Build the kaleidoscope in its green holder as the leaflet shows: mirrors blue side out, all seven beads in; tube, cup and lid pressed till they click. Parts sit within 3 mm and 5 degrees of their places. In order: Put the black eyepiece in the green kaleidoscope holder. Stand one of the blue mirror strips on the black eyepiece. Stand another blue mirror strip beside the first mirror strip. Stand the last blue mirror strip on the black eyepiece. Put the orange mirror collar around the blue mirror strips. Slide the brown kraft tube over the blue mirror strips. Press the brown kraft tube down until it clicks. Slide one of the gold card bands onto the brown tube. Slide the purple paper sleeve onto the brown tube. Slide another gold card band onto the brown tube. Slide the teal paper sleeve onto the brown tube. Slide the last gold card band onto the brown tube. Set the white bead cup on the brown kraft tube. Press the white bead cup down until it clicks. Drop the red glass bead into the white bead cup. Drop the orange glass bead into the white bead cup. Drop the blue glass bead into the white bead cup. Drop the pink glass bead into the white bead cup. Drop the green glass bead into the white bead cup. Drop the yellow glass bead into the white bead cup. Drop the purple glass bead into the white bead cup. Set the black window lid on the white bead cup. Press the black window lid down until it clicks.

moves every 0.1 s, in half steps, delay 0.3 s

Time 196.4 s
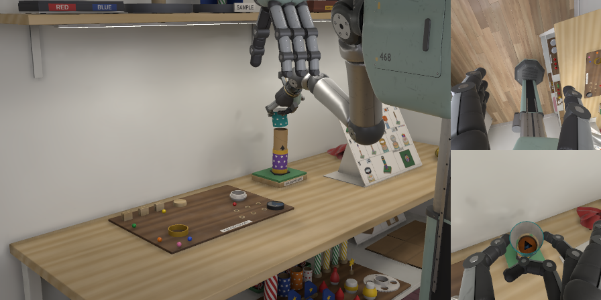C516 R542598745480563575591484538053t500465645i523604628m500536647r477478598e593586626 L517525469500600500459500591126t500576645i523426647m500426647r477426647e586444436

R504508501
R509500504500500500500
R512498505496500509500
R513498503494500516500
R513500503493500519500
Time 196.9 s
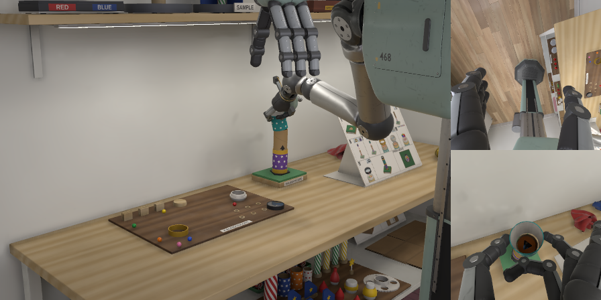C516 R541601745486562577589474537053t500465645i523604628m500536647r477478598e600583628 L517525469500600500459500591126t500576645i523426647m500426647r477426647e586444436

R514502504493500519500
R512502505492500517500
R511502501494500514500
R506506500496500509500e492502500
R504508501498500507500
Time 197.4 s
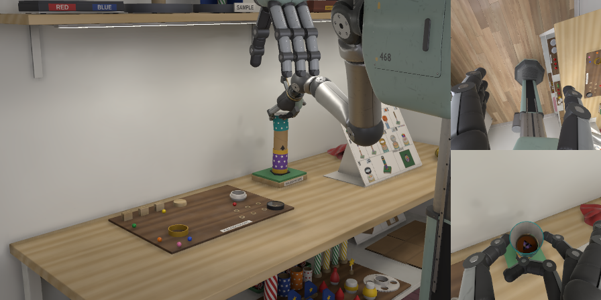C516 R544602746476564573592490539053t500465645i523604628m500536648r477478598e592587625 L517525468500600500459500591126t500576645i523426647m500426647r477426647e586444436

R504508499
R504510499499500502500
hold
hold
R504498499
